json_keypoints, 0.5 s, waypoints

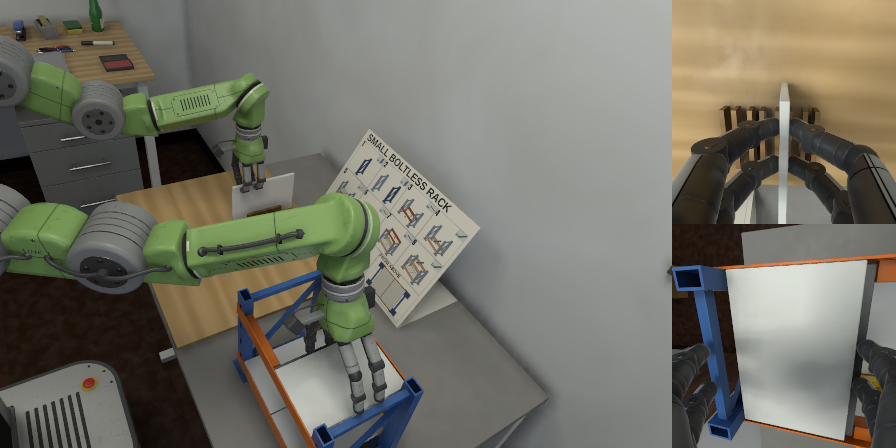R 538 -536 232, 0 -26 -96, 0 96 -26, 124, tips 18 -70 146, 18 70 147, -18 70 147, -18 -69 147. L 642 73 128, 0 0 -100, 0 100 0, 2, tips 18 9 146, 18 -9 146, -18 -9 146, -18 9 146. Base. Camera 252 -826 872, 46 60 -65, 85 -51 13
{"right": {"points": [538.1, -504.7, 347.4, 537.8, -605.8, 250.6, 537.3, -466.6, 212.7], "thumb": [18.5, -70.1, 146.4], "index": [18.4, 70.2, 146.8], "middle": [-18.4, 70.2, 146.8], "ring": [-18.4, -69.4, 146.6]}, "left": {"points": [641.0, 73.3, 248.2, 641.6, 84.6, 128.2, 641.6, 62.4, 128.2], "thumb": [18.5, 8.8, 146.1], "index": [18.4, -9.4, 146.4], "middle": [-18.4, -9.1, 146.4], "ring": [-18.4, 9.1, 146.1]}, "base": [0.0, 0.0, 0.000]}

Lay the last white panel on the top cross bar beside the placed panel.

{"right": {"points": [538.5, -497.2, 365.5, 538.3, -598.9, 268.8, 537.7, -458.4, 230.6], "thumb": [18.5, -74.1, 146.4], "index": [18.4, 74.2, 146.8], "middle": [-18.4, 74.2, 146.8], "ring": [-18.4, -74.4, 146.5]}, "left": {"points": [641.8, 73.3, 268.3, 642.4, 83.6, 148.4, 642.3, 63.6, 148.3], "thumb": [18.5, -14.6, 132.6], "index": [18.4, 23.6, 125.4], "middle": [-18.4, 23.9, 125.4], "ring": [-18.4, -23.9, 125.1]}}
